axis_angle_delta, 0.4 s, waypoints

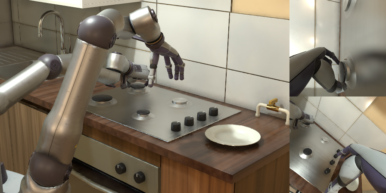R 538 -185 197, 0 0 -100, 100 0 0, 106, tips 16 -12 136, 28 115 137, 5 116 138, -18 116 134. L 857 203 35, 48 57 -66, -82 56 -11, 33, tips 16 -10 137, 26 -87 138, 6 -33 90, -11 -28 80. Camera -714 -1162 654, 73 61 -31, 65 -76 0

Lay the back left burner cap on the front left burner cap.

right position: 0.0 0.0 0.0
left position: -6.9 0.5 3.0; rotation: -0.56 0.82 0.14 0.1; gripper: 1.8; thumb: 0.2 -1.4 -0.1; index: -0.1 1.3 -0.2; middle: 0.0 0.2 -0.8; ring: 0.0 0.2 -0.8
